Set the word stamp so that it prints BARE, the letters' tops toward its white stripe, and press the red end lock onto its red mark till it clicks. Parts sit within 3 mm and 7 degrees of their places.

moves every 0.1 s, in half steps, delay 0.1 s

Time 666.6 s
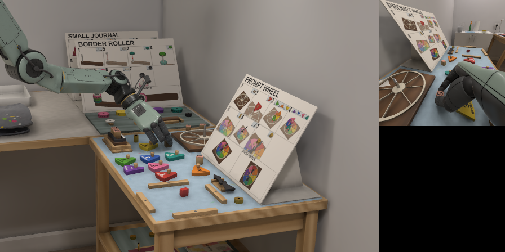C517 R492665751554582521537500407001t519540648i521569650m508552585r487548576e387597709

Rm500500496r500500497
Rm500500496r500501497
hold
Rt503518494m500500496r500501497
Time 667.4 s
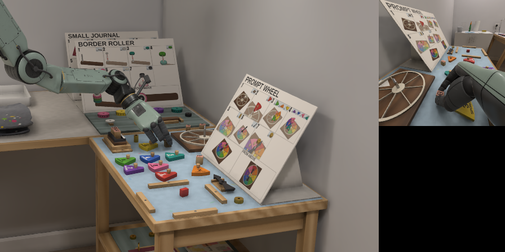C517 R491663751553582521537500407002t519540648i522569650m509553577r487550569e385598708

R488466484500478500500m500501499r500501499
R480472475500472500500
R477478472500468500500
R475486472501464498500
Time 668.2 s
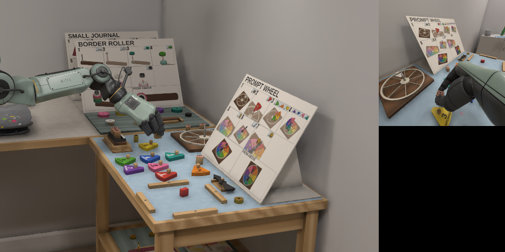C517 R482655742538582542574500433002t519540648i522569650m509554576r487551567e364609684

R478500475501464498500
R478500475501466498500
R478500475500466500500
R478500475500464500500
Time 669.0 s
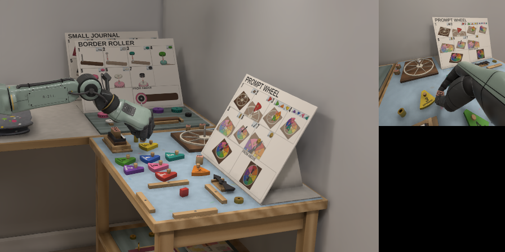C517 R471655731511582556598500481002t519540648i522569650m509554576r487551567e353611674

R474516476500464500500
R476522476502466501500
R484526483502474501500
R492526491500482500500
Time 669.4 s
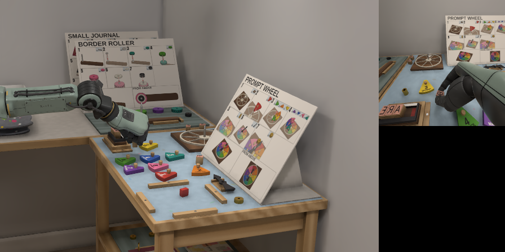C517 R466659726497582558600500506002t519540648i522569650m509554576r487551567e353611674

R499524498
R500522500
R500516500
R500508500
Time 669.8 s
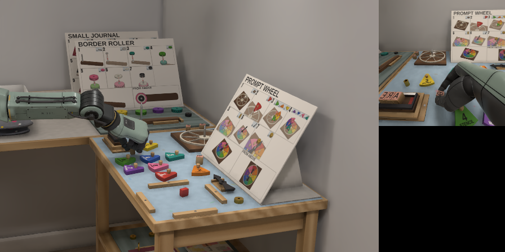C517 R465664725493582557599500512002t519540648i522569650m509554576r487551567e354611674

R500502500
hold
hold
R500500500t503516494i503484494
Rt501507498i501493498
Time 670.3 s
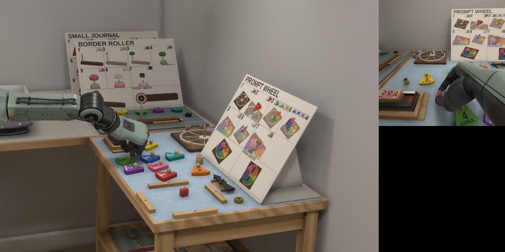C517 R465665725494582557599500511002t519540648i522570650m509554576r487551567e354611674

Rt500499500i499500500
Ri500501500
hold
Rt500499500i500501500
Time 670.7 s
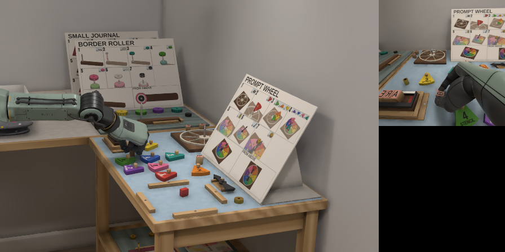C517 R465665725494582557599500511005t519539648i521571650m509554576r487551567e354611674

Rt500498500i499501500
Rt500494500i499506499m500499502r500499502
Ri499507499m500500502r500498506
Rt500497500i499505500m500499508r500499506
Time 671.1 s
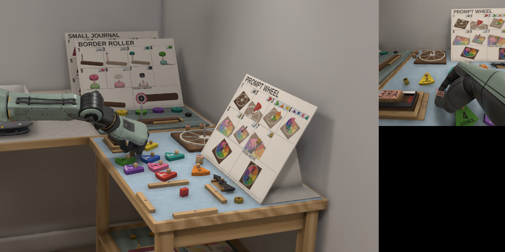C517 R465665725494582557599500511010t519535649i521575650m509554577r487551569e354611674

Rm500499505r500499507
Rm499499508r500499506
Rm499500506r500499505
Rm499500506
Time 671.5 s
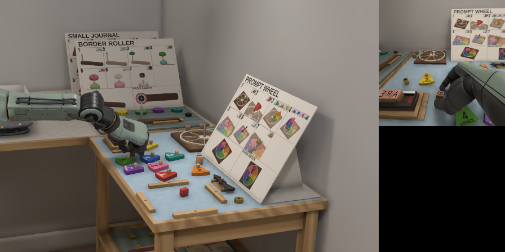C517 R465665725494582557599500511013t519533648i520579650m508552585r487549578e354611674

hold
Ri500501500m500500502
R500486500t500497500i499504500
R498470499
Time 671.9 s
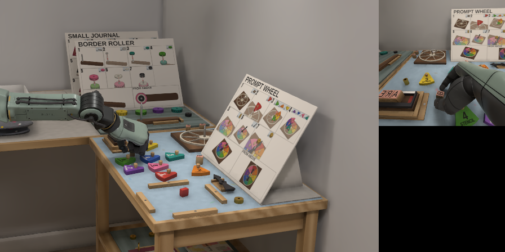C517 R465664725494582557599500511015t519532649i520580650m508552590r487549579e354611674

R502470501502510501500
R505480504504524501500i500501500
R506488508506532500500
R506496508506534500500
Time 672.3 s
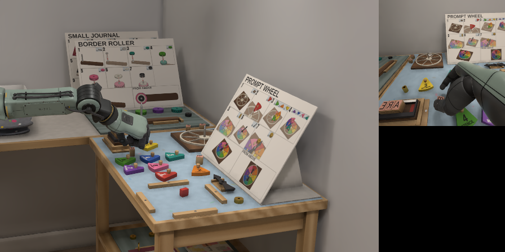C517 R466659726502580560600500496018t519530648i520582650m508552590r487549579e350611673

R508500509506534500500
R506500508507534498500
R502500507505534497500
R496500505505532497500
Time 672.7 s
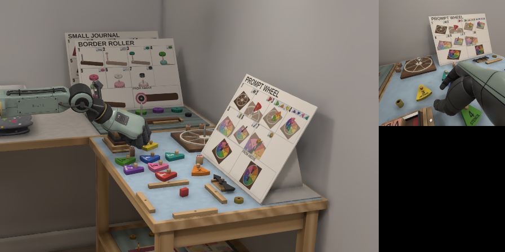C517 R468658728519577560596500471018t519530648i520582650m508552590r487549579e346611672

R491500504507530498500
R487502500507530498500
R485502500505530497500
R484502499505530497500
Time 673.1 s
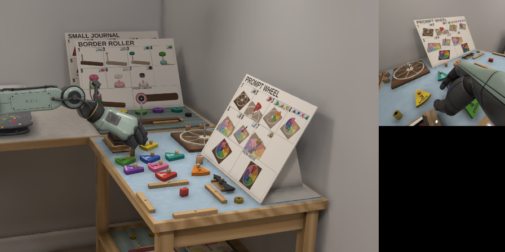C517 R466658728533574558586500450018t519530648i520582650m508552590r487549579e342611670

R485500500505532497500
R485500500505532497500
R485502500504534495500
R485504500504534495500
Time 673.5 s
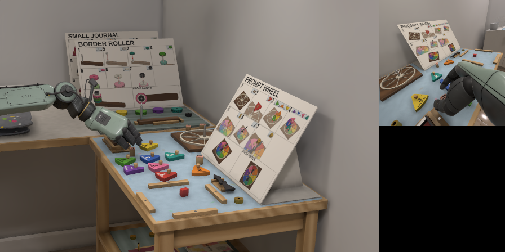C517 R463658727549571550572500430018t519530648i520582650m508552590r487549579e342610668

R485502500506534495500
R485500500506534495500
R485502502503534497500
R485502502503534497500
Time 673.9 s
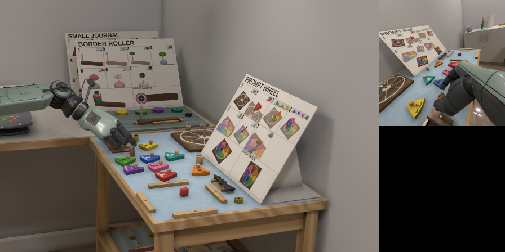C517 R461658727564567538551500414018t519530648i520582650m508552590r487549579e346611670

R485502502504534495500
R485504502502534494500
R485504502501534496500
R484504499501532498500
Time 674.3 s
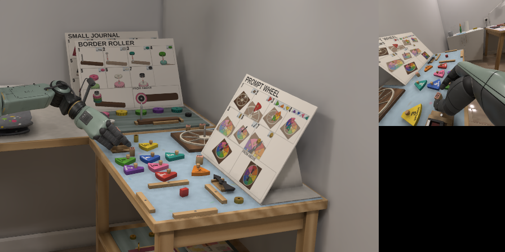C517 R457658726575563521528500404018t519530648i520582650m508552590r487549579e351611676

R485502500501528498500
R489502501501520498500
R492502500500512500500
R496502499500506500500
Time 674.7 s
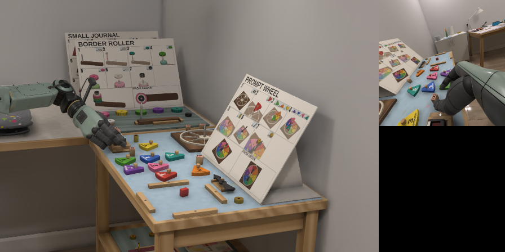C517 R455658726578561509512500401018t519530648i520582650m508552590r487549579e355610682

R500500500
hold
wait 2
R509508498500498500500
R520516497500496500500
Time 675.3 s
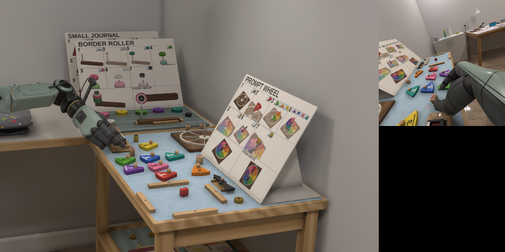C517 R455659726579561509512500401018t519530648i520582650m508552590r487549579e355610682

R525520499
R527520502501498502500
R522518502
R518514501500498500500t501501500i500498500
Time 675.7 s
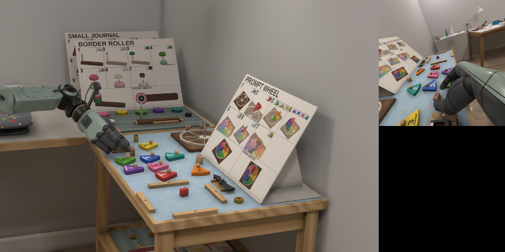C517 R461663726578562511514500401018t519530648i520582650m508552590r487549579e358610685

R512508501t500505500i500494500
R508506502t500505500
Rt500504500i501494500
Rt500504500i501494500
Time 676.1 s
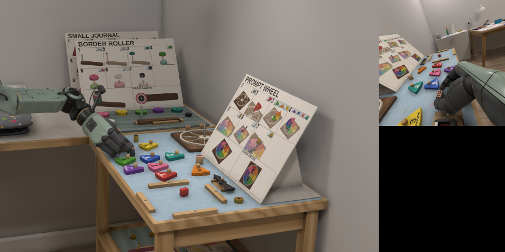C517 R463665726578562511514500401011t519534648i520577650m508552590r487549579e359610686

Ri501494500
Rt500499500i500498500
Rt501506498i501493497m500500499r500500499
Rt502514496i502486495m500499496r500500496
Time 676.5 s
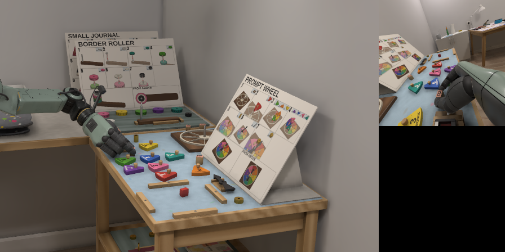C517 R463665726578562511514500401009t519535649i521573651m508552590r487549579e359610686

R500498500t502520494i503482493
R500486500500498500500i503483494m500500496r500500496
R501472498500492500500m500500496r500500497
R501466498500480500500m500500496r500500497
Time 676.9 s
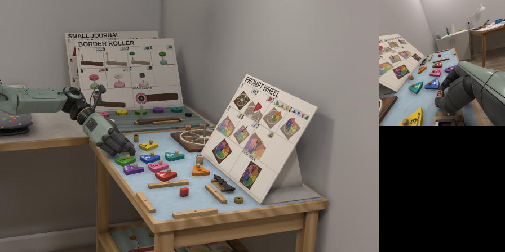C517 R463663726578562513516500401006t519537648i522572650m508552585r487549574e358610684

R502466499500470500500m500500496r500501497
R504470501500466500500
R507474506501464498500m500500496r500501497
R509480511501464498500
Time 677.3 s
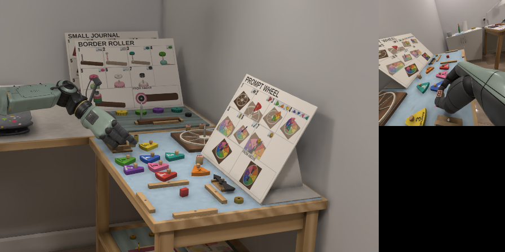C517 R464656727572562529537500407006t519537648i522572650m508552580r487550571e350611674

R509484513501464498500t503518495m500501497r500501497
R509490513501464498500
R511492514501464498500
R510494515502464501500m500501499r500501499
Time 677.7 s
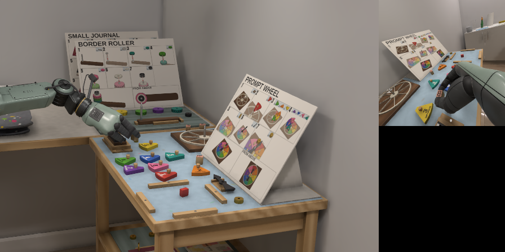C517 R465653731562562548561500421006t519537648i522572650m508553577r487551568e344611669

R510496515502464501500
R508498515500464500500
R506496516501466498500
R502494513501470498500
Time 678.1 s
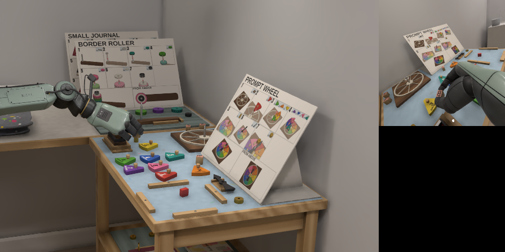C517 R467652735547562563580501440007t519537648i522572650m508554576r487552567e342611669

R499496510500472500500
R497498510500474500500
R495496509502474501500
R494496507502474501500
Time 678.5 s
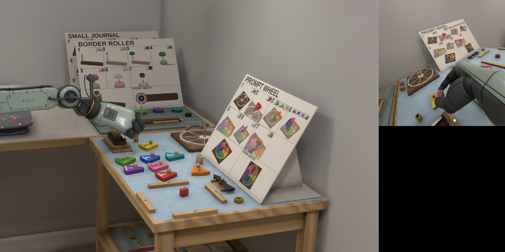C517 R466651738533562571591500458007t519537648i522572650m508554576r487552567e341610670

R492496506500474500500
R490498505500474500500
R490498505500472500500
R488498505500468500500
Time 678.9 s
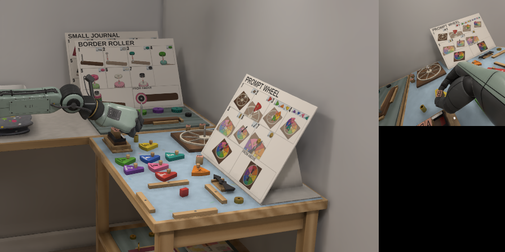C517 R463651739518562577597501477007t519537648i522572650m508554576r487552567e342611671

R484498504500466500500
R482496503500464500500
R482496503500464500500
R482500505500464500500
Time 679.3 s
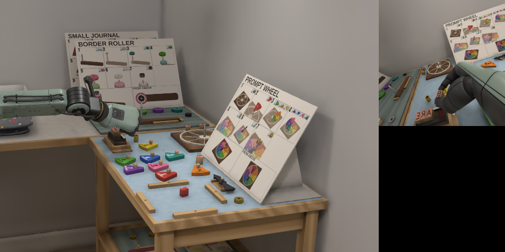C517 R459650740498562579600500502007t519537648i522572650m508554576r487552567e347611673

R481504507500462500500
R483508508500464500500
R485514508500470500500
R490518507499478502500t504518494
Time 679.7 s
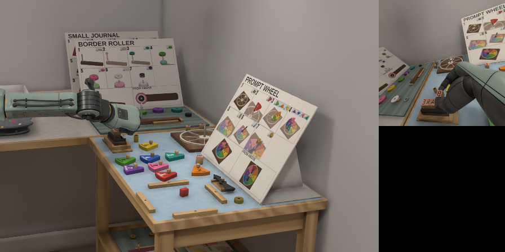C517 R454651742478562576596500528007t519537648i522572650m508554576r487552567e355611674

R494516505499486502500
R498510501500494500500
hold
hold
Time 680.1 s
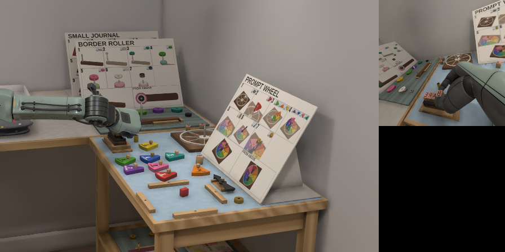C517 R453654742471561573593500537007t520537648i522572650m508554576r487552567e358610674

hold
hold
R499502502500502500500
R499504502500504500500
R499506504499504502500
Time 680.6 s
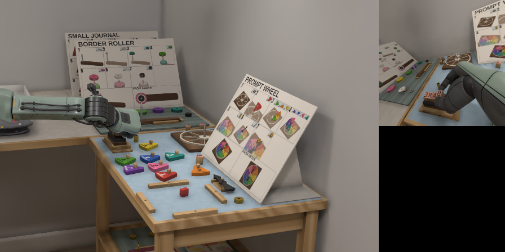C517 R453654743472562574593500536007t520537648i522572650m508554576r487552567e357610674

R499506504499504502500
R499506502500504500500
R500508500
R500510500
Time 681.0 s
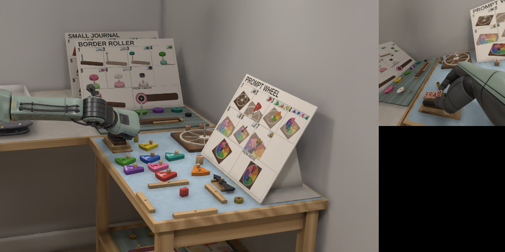C517 R452656743473561574594501533007t520537648i522572650m508554576r487552567e356611674

R500510500
R499508502
R499506502
R499504502
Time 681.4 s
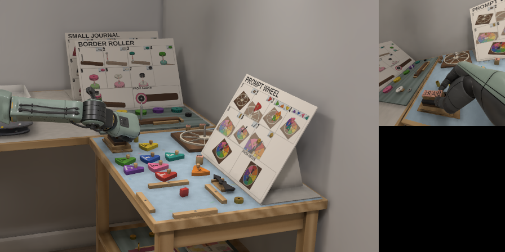C517 R452658743473561574594501533007t520537648i522572650m508554576r487552567e356611674

R499502504
hold
hold
hold
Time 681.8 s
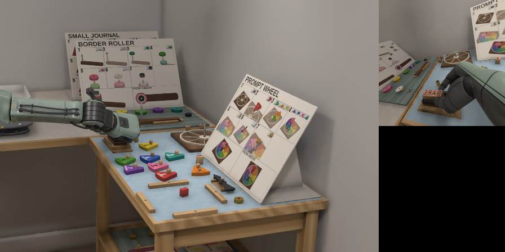C517 R452658744474561574594501533007t520537648i522572650m508554576r487552567e356611674

Rt501509498i501491498
Rt499500500i500499500
Rt500499500i500500499
Ri500500499
